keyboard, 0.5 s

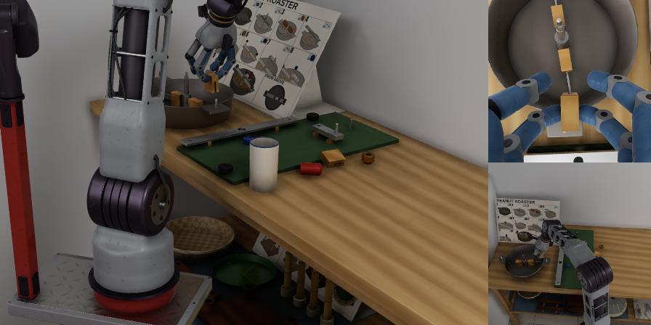R -76 522 1818, -20 92 35, 83 -2 55, 34, tips 18 -25 146, 18 25 146, -18 14 144, -18 -14 144. Camera 656, 1 38 92, 100 -2 0

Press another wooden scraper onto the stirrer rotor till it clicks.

> a12 f33 w16 q6
